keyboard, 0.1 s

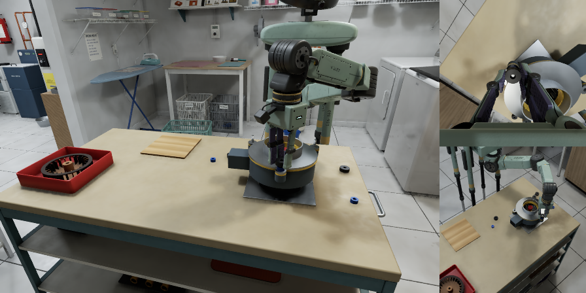R 148 311 587, 0 100 0, -53 0 85, 27. Base. Camera 456, -1 42 91, 100 3 0

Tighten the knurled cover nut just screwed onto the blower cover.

> e12 x10
